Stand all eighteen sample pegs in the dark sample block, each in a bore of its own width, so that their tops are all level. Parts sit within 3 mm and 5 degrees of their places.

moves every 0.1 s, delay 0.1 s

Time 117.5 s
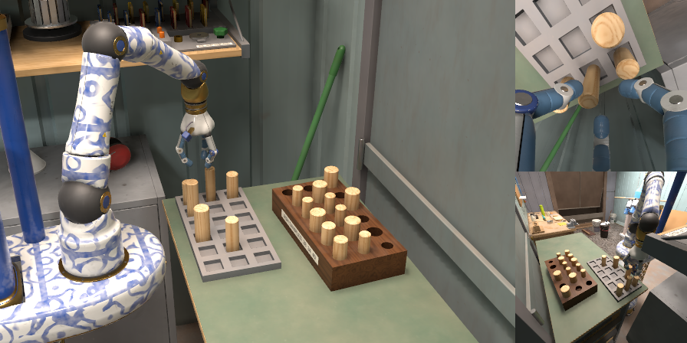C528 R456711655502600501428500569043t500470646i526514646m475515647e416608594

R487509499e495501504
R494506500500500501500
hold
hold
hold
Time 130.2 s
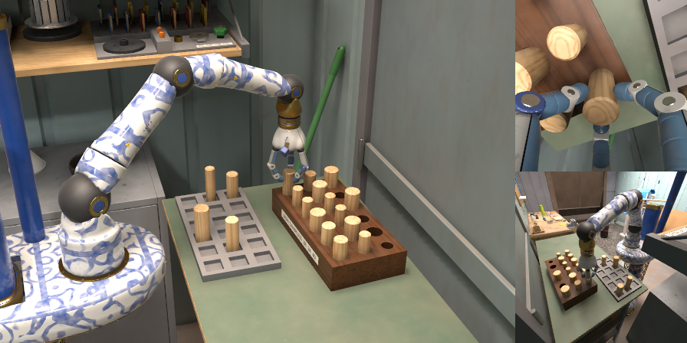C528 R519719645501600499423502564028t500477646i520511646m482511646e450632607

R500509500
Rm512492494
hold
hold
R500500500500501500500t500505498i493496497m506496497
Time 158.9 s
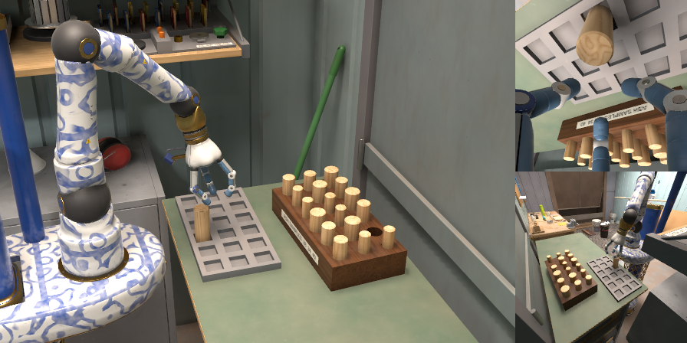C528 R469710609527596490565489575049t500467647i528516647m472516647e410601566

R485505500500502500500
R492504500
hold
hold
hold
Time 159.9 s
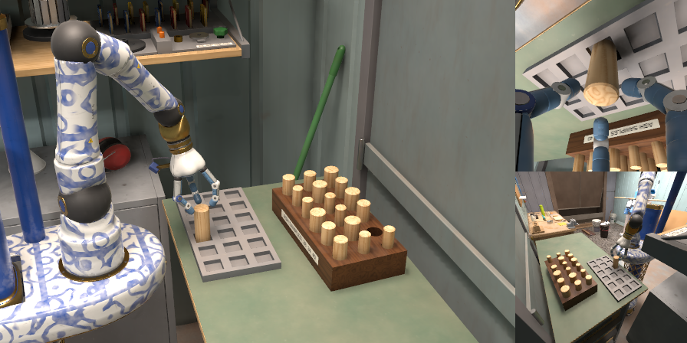C528 R461717609527596489568490573049t500467647i528516647m472516647e405601573

R501516499t500505500i495498500m504497500
R500508499t500505500i496497500m504497500
Rt500505500i496497500m505497500
Rt500501500i499499500m501500500
Rt500504498i494496497m506497497
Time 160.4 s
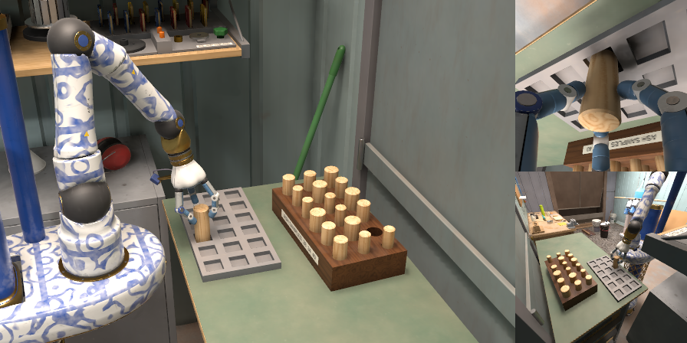C528 R462725609527596489568490573038t500474647i523514647m476514647e401604585

R500498500t500508497i489493495m511493495
R500487501t500511495i485491493m514491493
R501475501i486492494
R505467498t500511496m512493495e540493434
R511462498499499500500e555500425
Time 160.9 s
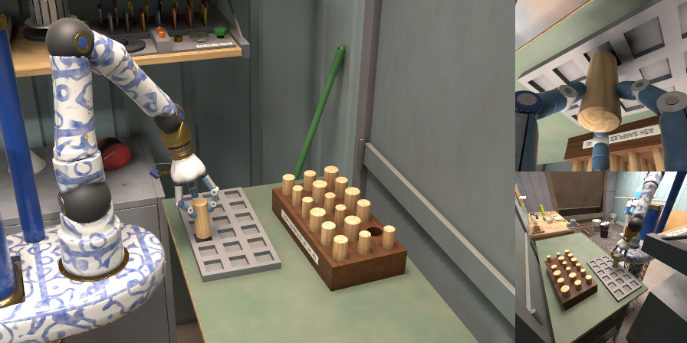C528 R462719609527596489568489573035t500474646i522513646m478512646e403602576

R524460496500498500500e540507444
R535463495500496500500e522507468
R543470494499493500500e515505485
R549477493499492500500e517505494
R552483493500492500500e524508495
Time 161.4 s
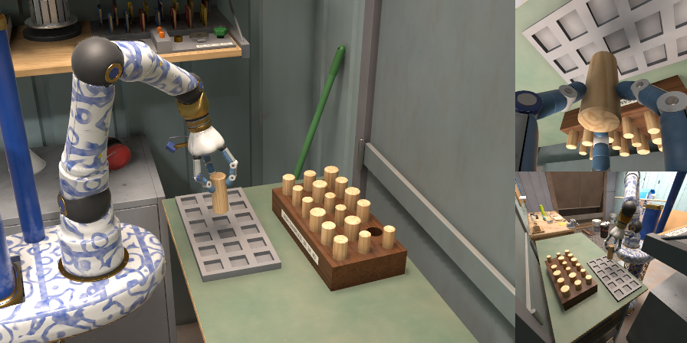C528 R476700607526596491563490577035t500474646i522513646m478513646e423604549

R553486493500491500500e531512492
R555489493500491500500e538518488
R555491493500491500500e542522487
R555492493500491500500e540524490
R554492493500492500500
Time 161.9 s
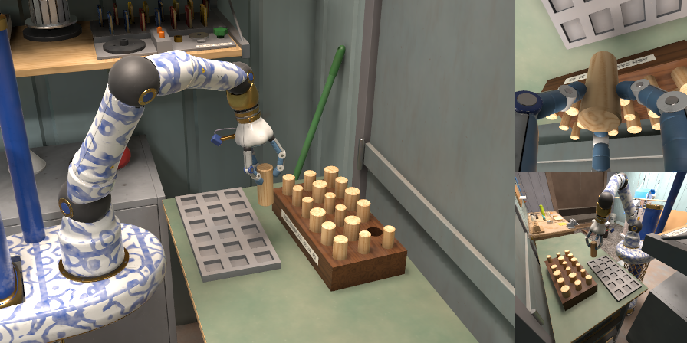C528 R505692604525597496549491587035t500474646i522513646m478513646e442612543

R554491493500492500500
R555491493500491500500
R555492492500491500500
R555494492500491499500
R555497493500491499500
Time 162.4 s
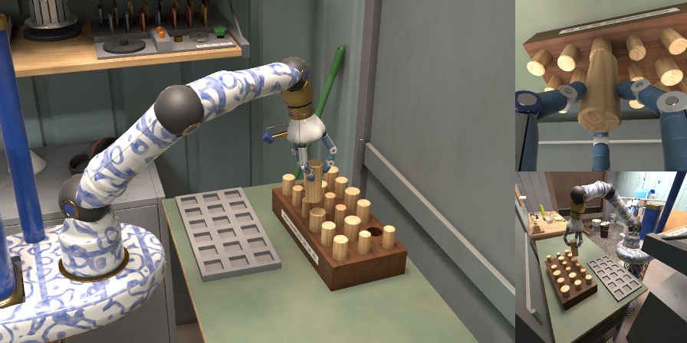C528 R535688600522597500534492594035t500475646i522513646m478513646e462627544

R555501493500491500500
R553511493500492500500
R550521494500492499500
R538530495500494499500
R524536497
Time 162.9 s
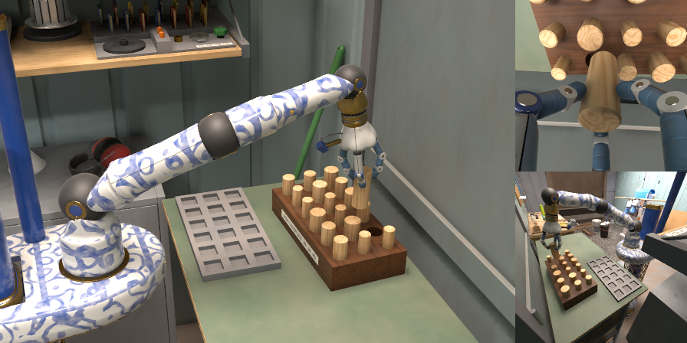C528 R564692596520598504519492598035t500475646i522513646m478513646e479649560

R513531498
R505523499
R501513499
R500505499
hold
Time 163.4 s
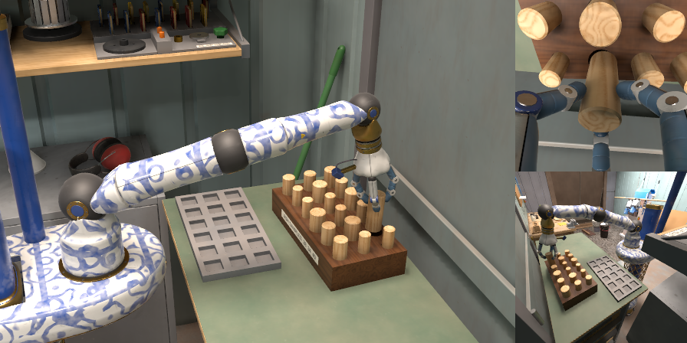C528 R571707595521598504517492598035t500475646i522513646m478513646e483658562

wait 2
R500499500
R500499500500500499500
R501500499499500498500m511492496
R501502497499500497500
R500505499
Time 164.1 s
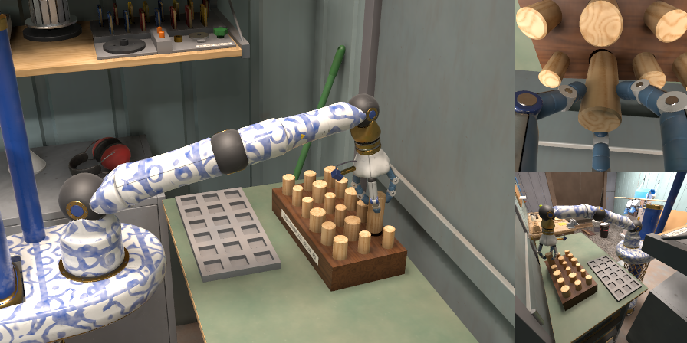C528 R571707595522597504517493598035t500475646i522513646m478513646e483657561

R499507500
R500511500
R500516500
R500520500
R500521500
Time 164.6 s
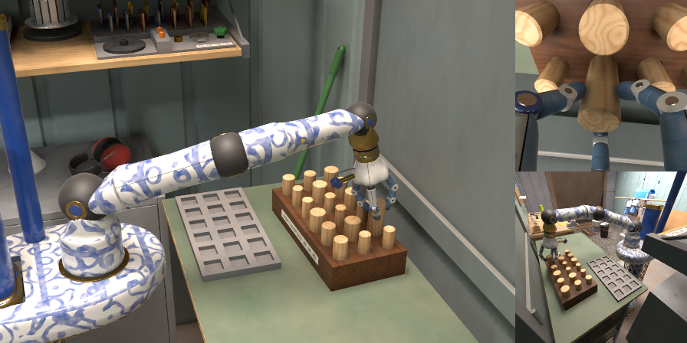C528 R571713595524597503517493598035t500474646i522513646m477512646e483658557

R500518500
R499513500
R499507500
hold
hold
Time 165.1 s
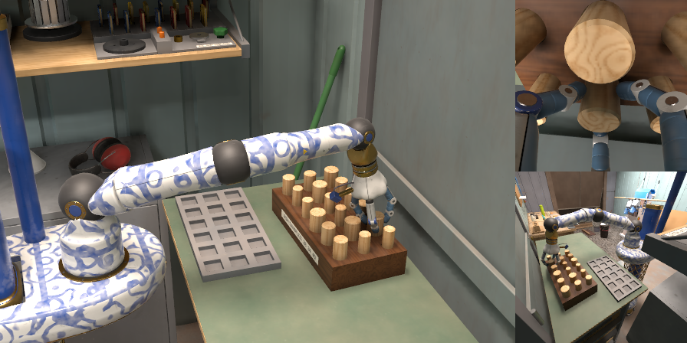C528 R571722595524597503517493598035t500474646i522513646m478512646e484660555

R500500500500499500500t500508497i490494496m508495497
R500500500500498500500t500502499i497498499m503499499
R500499500t500499500i501500500m499500500
R500497500t500499500i501501500m499501500
R500489500t500498500i501501500m498501500
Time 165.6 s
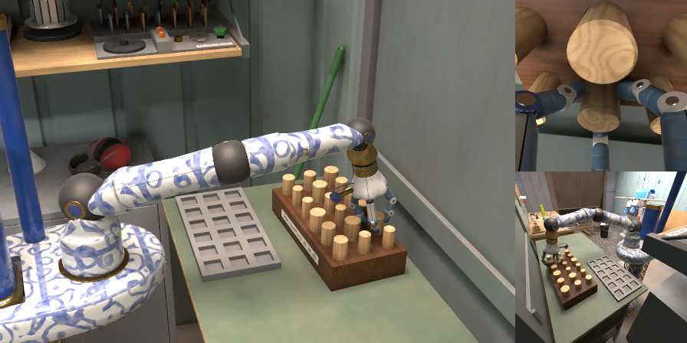C528 R571721595524597504515493599037t500473646i523513647m477513647e484661555

R500478500t500498500i502501500m498501500
R497466500t500496500i504502500m496502500
R491458498t500498500i502501500m498501500
R479459495t500493500i506503500m494504500
R468465493t500491500i508504500m492505500
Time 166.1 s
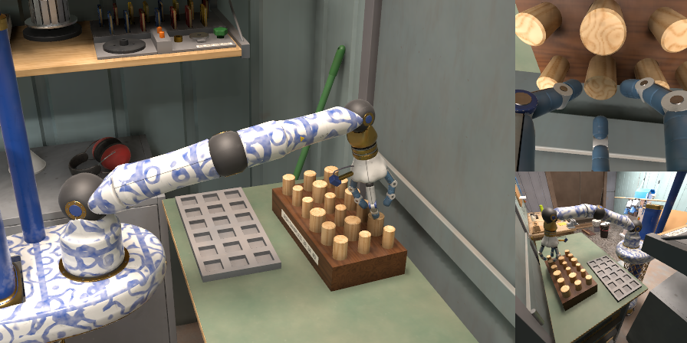C528 R569707594524597504515492599046t500469647i527516647m473515647e482654555

R460474491i507504500e475463468
R458482491e472465469
R465489493
R476493495
R488497498
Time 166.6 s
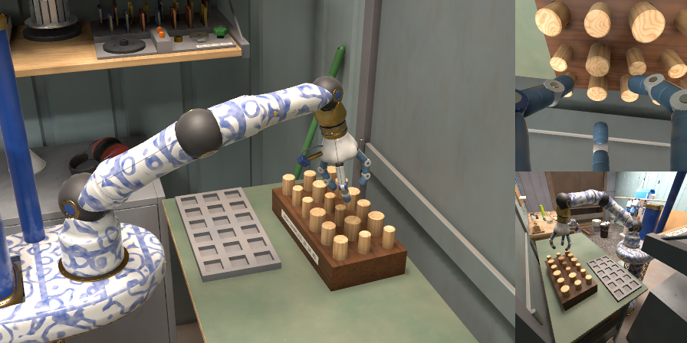C528 R550694590525597503515493599063t500460647i534520647m465519647e469636540

hold
hold
hold
hold
hold
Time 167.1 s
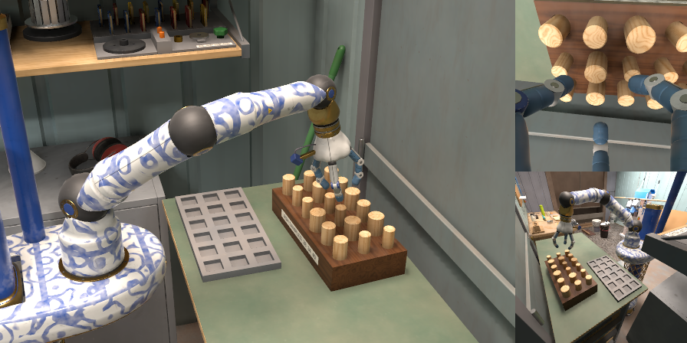C528 R547694590524597504515493599064t500460647i534520647m465520647e467634538

hold
hold
hold
hold
hold
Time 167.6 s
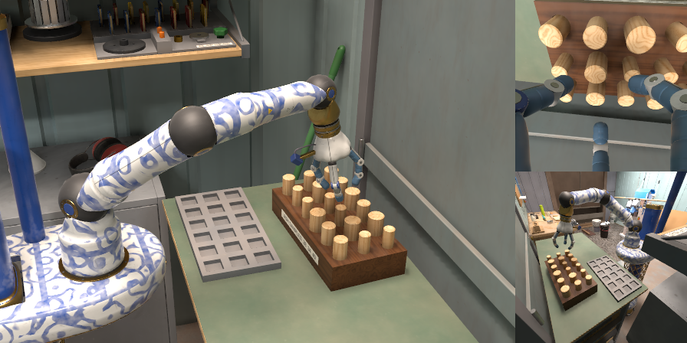C528 R547694590524597504515493599064t500460647i534520647m465520647e467634538

hold
hold
hold
hold
hold
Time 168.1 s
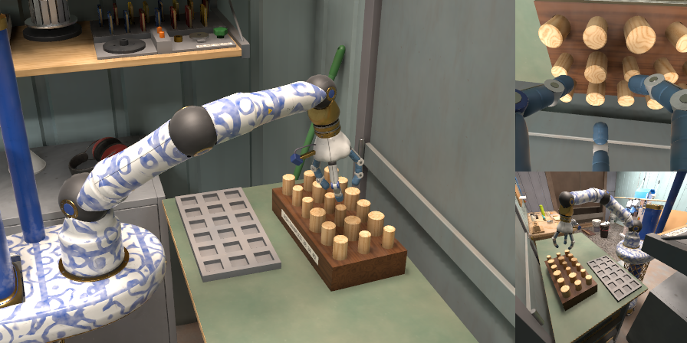C528 R547694590524597504515493599064t500460647i534520647m465520647e467634538

done
